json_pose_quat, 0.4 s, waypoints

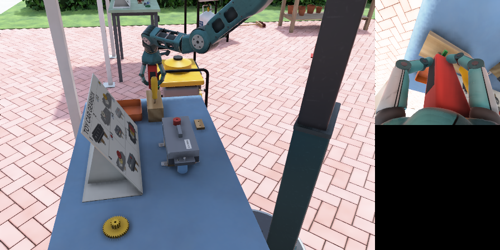R 623 -101 137, -2 3 -100, -63 78 4, 36, tips 0 -19 150, 26 15 151, -26 15 151. Base. Camera -162 962 727, 41 -74 -54, -87 -50 1
{"arm": {"position": [0.623, -0.101, 0.137], "rotation": [0.007, 0.333, -0.943, -0.018], "gripper": 0.036, "thumb": [0.000, -0.019, 0.150], "index": [0.026, 0.015, 0.151], "middle": [-0.026, 0.015, 0.151]}, "base": [0.000, 0.000, 0.000]}

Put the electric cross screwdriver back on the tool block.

{"arm": {"position": [0.622, -0.100, 0.140], "rotation": [0.004, 0.332, -0.943, -0.018], "gripper": 0.040, "thumb": [0.000, -0.021, 0.150], "index": [0.028, 0.017, 0.152], "middle": [-0.028, 0.015, 0.152]}, "base": [0.000, 0.000, -0.001]}
